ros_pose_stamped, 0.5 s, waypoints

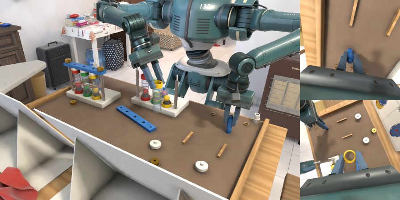R 523 76 186, 7 49 -87, 99 -14 1, 34. L 416 312 61, 0 0 -100, 0 -100 0, 18. Base. Camera 1152 466 526, -73 -49 -48, -55 83 0
right_pose: {position: {x: 0.5228, y: 0.0755, z: 0.1857}, orientation: {x: -0.728, y: -0.636, z: -0.197, w: 0.167}}
right_gripper: {position: 0.0341}
left_pose: {position: {x: 0.4163, y: 0.3122, z: 0.0609}, orientation: {x: 1.000, y: 0.001, z: 0.002, w: 0.001}}
left_gripper: {position: 0.0182}
base: {forward: 0.0000, left: 0.0000, turn_left: 0.000}

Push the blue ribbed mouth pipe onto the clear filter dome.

right_pose: {position: {x: 0.4320, y: 0.0519, z: 0.2176}, orientation: {x: -0.689, y: -0.677, z: -0.188, w: 0.178}}
right_gripper: {position: 0.0000}
left_pose: {position: {x: 0.4160, y: 0.3121, z: 0.0610}, orientation: {x: 1.000, y: -0.003, z: 0.003, w: 0.001}}
left_gripper: {position: 0.0001}
base: {forward: 0.0005, left: 0.0007, turn_left: -0.001}
